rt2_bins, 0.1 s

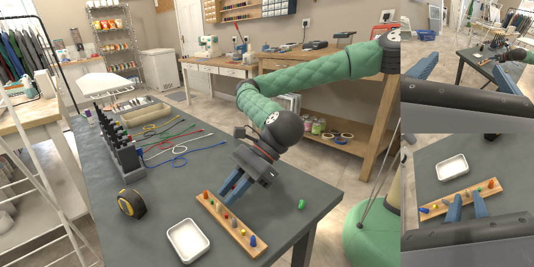R 860 -384 46, 75 -25 -62, -33 -95 -1, 23. L 807 136 243, 56 -83 -7, -83 -56 0, 110. Camera 1126 -120 413, -56 -70 -46, -74 67 -12

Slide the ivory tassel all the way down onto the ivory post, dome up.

0 122 130 140 128 128 128 116 128 128 128 128 128 128 0
